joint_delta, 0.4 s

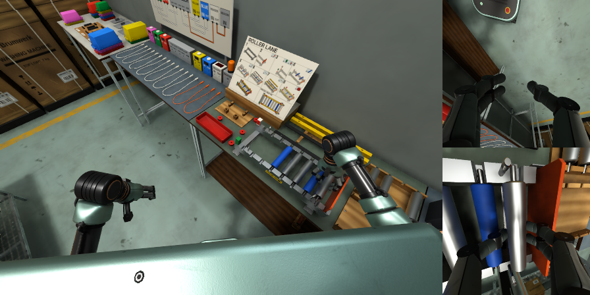R joints -4 40 103 28 -113 143, 342 -470 75, -25 -23 -94, -70 -63 34, 25, tips 0 -21 144, 12 21 146, -12 21 146. L joints -19 19 140 17 -107 -66, 330 269 129, 21 0 -98, -15 99 -3, 36, tips 0 27 145, 12 -26 146, -12 -26 147. Torso joints 891. Base. Camera 123 -7 731, 56 -4 -83, -8 -100 0

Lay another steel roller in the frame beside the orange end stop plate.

R479519507516519517486t500532482i500472487m500472488 L499500500500501500501t500500500i500499500m500500500 B500500500
